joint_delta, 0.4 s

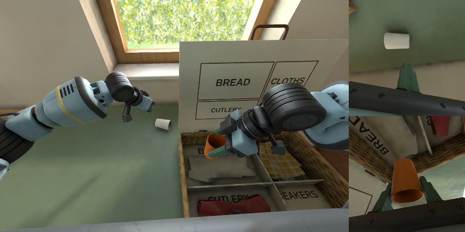R joints 111 59 -79 139 90 -69 8, 372 -138 204, 16 45 -88, -95 32 -1, 56. L joints 102 33 -76 97 64 -71 30, 608 91 156, 44 -28 -86, 56 83 1, 0. Torso joints 424. Base. Head -3 46. Camera 186 -5 533, 70 -4 -72, -5 -100 0

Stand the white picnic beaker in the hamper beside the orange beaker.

R502496500502499498506497 L499504501504501501500502 B517472502 E500499
